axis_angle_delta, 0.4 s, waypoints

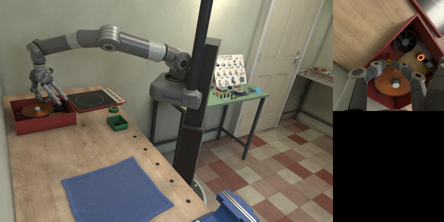R 731 279 966, 0 1 -100, -100 -2 0, 11, tips 0 -17 176, 30 127 155, 0 17 177, -30 126 155. Base. Camera -201 1317 1615, 19 -87 -46, -96 -27 12

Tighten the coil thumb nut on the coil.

position: -0.1 -0.4 -0.3; rotation: -0.02 0.00 -1.00 17.9; gripper: 0.0; thumb: 0.0 0.5 -0.2; middle: 0.0 -0.7 -0.2
base: 0.0 0.0 0.0
